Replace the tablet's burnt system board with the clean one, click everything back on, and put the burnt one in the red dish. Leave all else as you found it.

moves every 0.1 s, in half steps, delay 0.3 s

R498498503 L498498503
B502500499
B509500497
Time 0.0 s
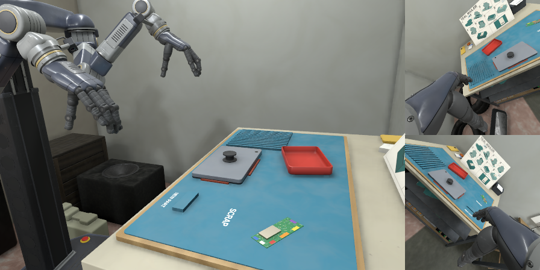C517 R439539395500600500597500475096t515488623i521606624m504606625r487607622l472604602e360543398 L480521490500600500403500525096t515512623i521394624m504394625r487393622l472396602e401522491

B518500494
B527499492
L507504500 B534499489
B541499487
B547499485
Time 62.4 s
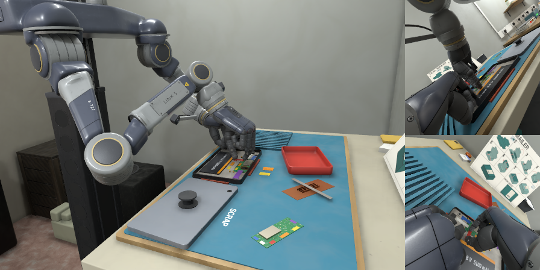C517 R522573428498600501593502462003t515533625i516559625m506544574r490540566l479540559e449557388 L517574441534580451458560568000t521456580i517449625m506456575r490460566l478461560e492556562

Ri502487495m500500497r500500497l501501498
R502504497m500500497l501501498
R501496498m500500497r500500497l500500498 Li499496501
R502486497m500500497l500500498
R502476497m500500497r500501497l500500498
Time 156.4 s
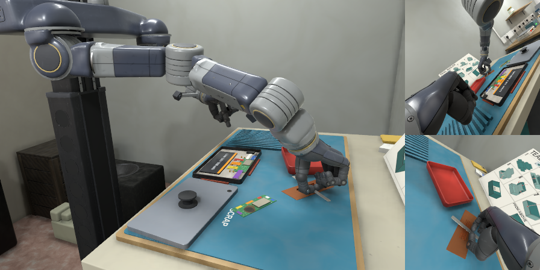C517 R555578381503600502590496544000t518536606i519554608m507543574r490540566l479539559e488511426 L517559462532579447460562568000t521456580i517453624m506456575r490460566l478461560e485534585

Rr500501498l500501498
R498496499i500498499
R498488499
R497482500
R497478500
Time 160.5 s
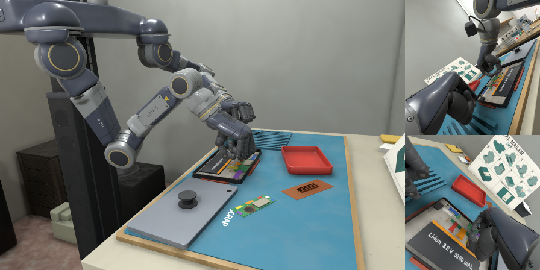C517 R519574417503600499596497472000t518537606i519554608m507543569r490541561l479540555e437571448 L526565453522579442472562573000t521456580i517453624m506456575r490460566l478461560e499531579

hold
hold
L497500498
L495500496
hold
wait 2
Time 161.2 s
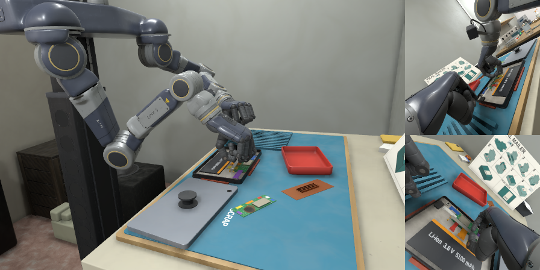C517 R519575417503600499596497472000t518537606i519554608m507543569r490541561l479540555e437572448 L526565453522579442472562573000t521456580i517453624m506456575r490460566l478461560e498531578

R502506501
R503512502498502499500
R502512501
R499508502
hold
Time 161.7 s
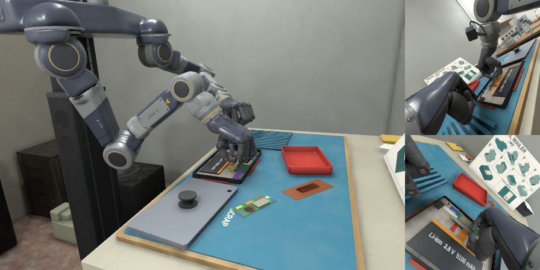C517 R520576417503600499596497472000t518537606i519554608m507543569r490541561l479540555e437572448 L526565453522579442472562573000t521456580i517453624m506456575r490460566l478461560e499531578

hold
hold
L495502476500500497500
L492506453
L490508436499500494500
L489508430497500493500
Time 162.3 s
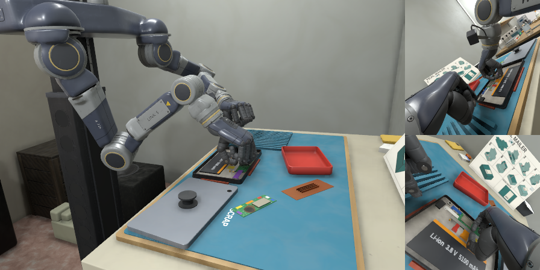C517 R520577418503600498596496471000t518537606i519554608m507543569r490541561l479540555e435572447 L526565452523579442472562573000t521456580i517453624m506456575r490460566l478461560e499533577

L488508427497500493500
L489510430497500493500e516548433
L489514443497500493500e504542446
L492518460e494538461
L495524479497500498500e482534480
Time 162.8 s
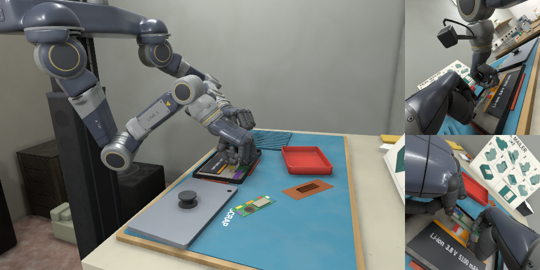C517 R520577418503600498596496471000t518537606i519554608m507543569r490541561l479540555e435572447 L523568436526577441475564573000t521456580i517453624m506456575r490460566l478461560e505543563

L499530494e476528492
L503530500e477524498
Rt500503499i501496498 L502530501e480520498
L503528500e487512498
R500500500503500500500 Le495508494
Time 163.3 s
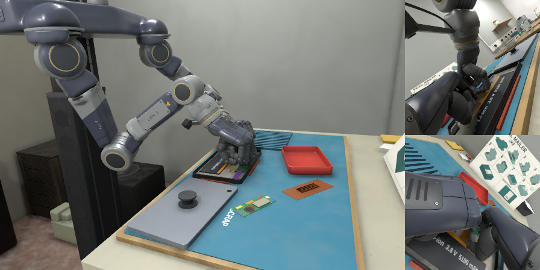C517 R520577418503600498596496471000t518537606i519554608m507543569r490541561l479540555e435572447 L522573426528574439477566571000t521456580i517452624m506456575r490460566l478461560e503553554

Li501505499
Li501506498
Rt500502499i500497498
Rt500501499i500499499 Li501505498
Rt500499500i500501500 Li501506498
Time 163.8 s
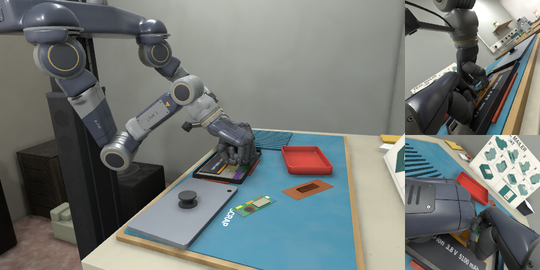C517 R520577418503600499595496471000t517537606i519554608m507543569r490541561l479540555e435572447 L522575427528573438478568570000t521456580i517448626m506456575r490460566l478461560e500555555

Rt500497500i500502500 Li501507498
Rt500496500i500504500 Li501509497
R498498499t501494502i500505500
R498498499t501494501
Rt501493501 Li501509497
Rt501492501i499505502 Li502510497
Rt501492501i499506502 Li502511496
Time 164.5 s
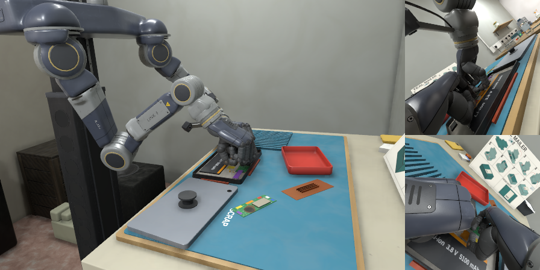C517 R520578418503600499596497471000t517536606i519556607m507543569r490541561l479540555e435572447 L522575427528573438478568570000t521456580i516448626m506456575r490460566l478461560e500555555

R497498500500500500500t501491501
Rt501491501i499507503 Li502512496
R494498501t501490501i498508504
Ri498509504
Rt501494499 Li502514495
R501496496t500501500i499503500m500500505r500499505l500499504 Li502515494
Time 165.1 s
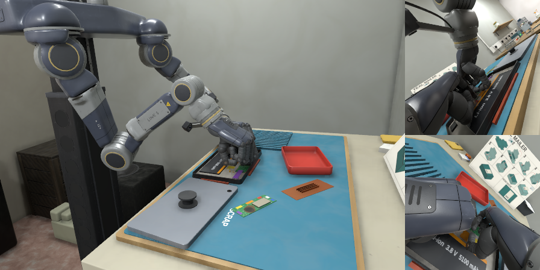C517 R520577418503600499596497471001t517534606i519556606m507543569r490541561l479540555e435572447 L522574427528573438478568570000t521456580i517449626m506456575r490460566l478461560e500555555

R501492496t499504500i500500499 Li503516494
R501486496i500498498 Li503516494
R501484498t499505500 Li503517493
Rt500502499i501497498
R500498497t501505497i501493497m500500498r500500498l501500498
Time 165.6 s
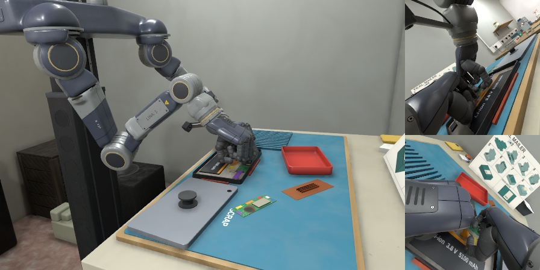C517 R519576418503600499596496471010t518528606i518563609m507543574r490540566l478539559e435572448 L522574427528573438478568570000t521456580i518449626m506456575r490460566l478461560e500555555

Rt500499500i500499500m499500500r499500500l501500500 Li502517493
Rt500503499i500497499m500500499r500500499l500500499
Rt500500501i500503502m500500501r500500501l500500501 Li503518492
Rt500501501i500503501l500500501
R501502498 Li504518492
hold
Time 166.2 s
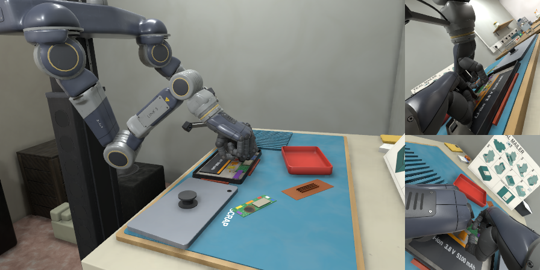C517 R519574418503600499596496471003t518533605i518558606m506543573r490540565l479539559e437572448 L522574426528573438478568570000t521456580i517450625m506456575r490460566l478461560e501555554

hold
R501500498 Li504519492
hold
Li504519491
R502492497500498500500t499491501i498508500 L503516500i504519492
R505476494500496500500t498484501i497516500e525486513 L503496500
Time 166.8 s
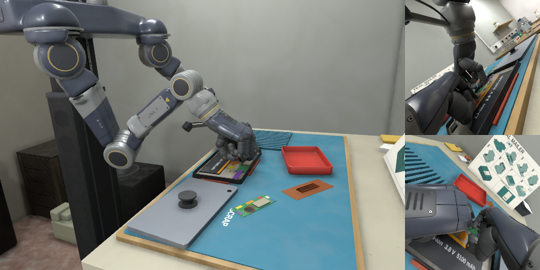C517 R519574418503600499596497471004t518534606i518561608m506543574r490540566l479539559e437571448 L522574426528573438478568570000t521456580i517450625m506456575r490460566l478461560e501555554

R514472483500490500500t498482503i497517503 L502480504
R529482469500480500500 L501470516503498502500i504516492
R542492456500470500500 L497464532i502508496
R554496445500462500500 L495466551502498501500i500498501
R562498438501458498500 L497470562502496504500i499494502
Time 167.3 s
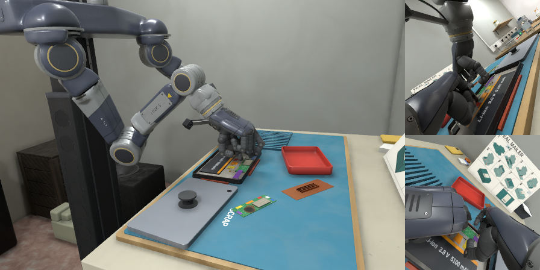C517 R522571416503600499597497475025t516519608i516576609m506543574r490540566l479539559e443569450 L523572426528575440477566571000t521457581i518459622m506456575r490460566l478461560e504552555

R564500435500456497500 L498470568502494504500
R564500432500456497500e573446437 L497468572502496504500i500498501
R562500434501456498500e569438429 L497468572502496504500i500498501
R558502441501460498500 L497468572502496504500
R548504451500468497500 L496468571502496504500i499498501
